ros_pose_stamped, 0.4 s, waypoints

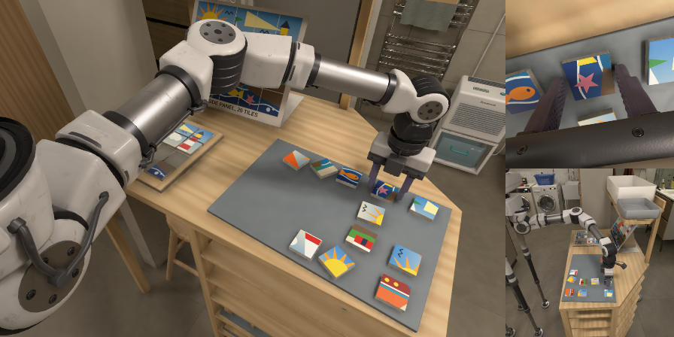R 774 -288 28, 0 0 -100, -9 -100 0, 54. Base. Camera 222 -266 539, 62 36 -69, 50 -87 -1
pose: {position: {x: 0.7736, y: -0.2881, z: 0.0282}, orientation: {x: 0.999, y: -0.047, z: 0.001, w: 0.001}}
gripper: {position: 0.0543}
base: {forward: 0.0000, left: 0.0000, turn_left: 0.000}

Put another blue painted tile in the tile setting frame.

pose: {position: {x: 0.7738, y: -0.2882, z: 0.0253}, orientation: {x: 0.999, y: -0.043, z: 0.001, w: 0.001}}
gripper: {position: 0.0443}
